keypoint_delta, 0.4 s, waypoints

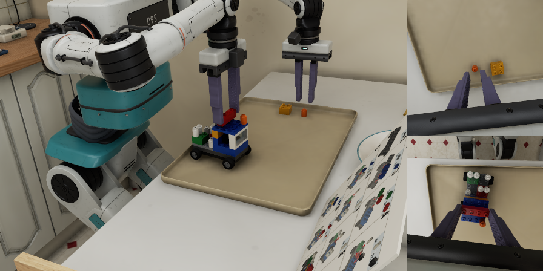R 25 429 956, 0 100 0, 57 0 82, 62. L 263 497 1185, 0 100 0, -89 0 46, 24. Base. Camera 1310, -3 45 89, 100 7 0

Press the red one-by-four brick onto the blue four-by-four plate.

R500503500507499510493499489 L500500500 B500500500
